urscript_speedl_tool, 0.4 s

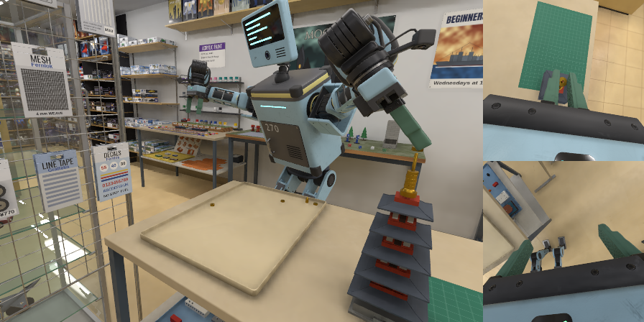R -237 72 1241, -14 98 -11, -59 0 81, 110. L 286 58 387, 52 77 -37, -57 0 -82, 14. Base. Camera 386, 1 25 97, 100 -3 0

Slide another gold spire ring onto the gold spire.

speedl(in_tool([0.000, 0.000, 0.000, 0.00, 0.00, 0.00]), a=5) # right
rq_move(0) # right
speedl(in_tool([-0.002, -0.001, 0.003, 0.00, 0.00, 0.00]), a=5) # left
rq_move(255) # left
set_base([0.000, 0.000, 0.000])
